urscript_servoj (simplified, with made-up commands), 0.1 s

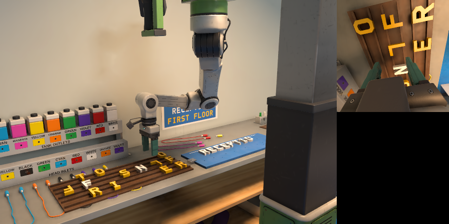R joints 48 46 -113 124 -138 99 -9, 536 162 938, 0 -1 -100, -100 -2 0, 64. Torso joints 605. Base. Camera -553 778 1406, 81 -54 -23, -56 -83 -2
servoj([0.8351, 0.8101, -1.9778, 2.1698, -2.4033, 1.7291, -0.1614])
rq_move(81)
set_torso([0.605])
set_base([0.000, 0.000, 0.0000])

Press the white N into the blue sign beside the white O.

servoj([0.6172, 0.8188, -1.9351, 2.1104, -2.3870, 1.6975, -0.0193])
set_base([0.000, 0.000, -0.0001])
